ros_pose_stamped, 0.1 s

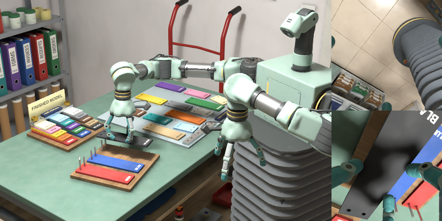R 529 -369 938, 8 5 -100, 82 56 9, 63, tips 0 -44 146, 30 21 146, -30 21 146. L 427 149 1050, 0 0 -100, 0 -100 0, 142, tips 0 82 147, 71 -41 147, -71 -41 147. Base. Camera 1285 1147 1840, -48 -77 -43, -85 53 -1
right_pose: {position: {x: 0.5294, y: -0.3686, z: 0.9382}, orientation: {x: 0.465, y: 0.884, z: 0.042, w: 0.022}}
right_gripper: {position: 0.0627}
right_thumb: {thumb_x: 0.0000, thumb_y: -0.0444, thumb_z: 0.1465}
right_index: {index_x: 0.0302, index_y: 0.0211, index_z: 0.1459}
right_middle: {middle_x: -0.0302, middle_y: 0.0210, middle_z: 0.1458}
left_pose: {position: {x: 0.4271, y: 0.1493, z: 1.0502}, orientation: {x: -1.000, y: 0.000, z: 0.001, w: 0.001}}
left_gripper: {position: 0.1421}
left_thumb: {thumb_x: 0.0000, thumb_y: 0.0820, thumb_z: 0.1466}
left_index: {index_x: 0.0711, index_y: -0.0410, index_z: 0.1465}
left_middle: {middle_x: -0.0711, middle_y: -0.0410, middle_z: 0.1465}
base: {forward: 0.0000, left: 0.0000, turn_left: 0.000}

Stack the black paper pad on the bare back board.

right_pose: {position: {x: 0.5292, y: -0.3682, z: 0.9346}, orientation: {x: 0.466, y: 0.884, z: 0.041, w: 0.021}}
right_gripper: {position: 0.0476}
right_thumb: {thumb_x: 0.0000, thumb_y: -0.0382, thumb_z: 0.1456}
right_index: {index_x: 0.0301, index_y: 0.0174, index_z: 0.1452}
right_middle: {middle_x: -0.0301, middle_y: 0.0176, middle_z: 0.1449}
left_pose: {position: {x: 0.4271, y: 0.1494, z: 1.0502}, orientation: {x: -1.000, y: 0.000, z: 0.000, w: 0.000}}
